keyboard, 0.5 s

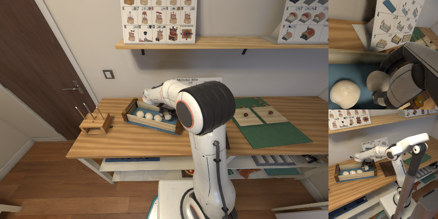R 24 631 593, 1 100 1, 81 -1 58, 50, tips 21 29 177, 34 101 178, 9 101 178, -14 58 92, -30 56 84. Base. Head 0 44. Camera 1615, 0 70 72, 100 0 0

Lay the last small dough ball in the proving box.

> f54 w1 x4
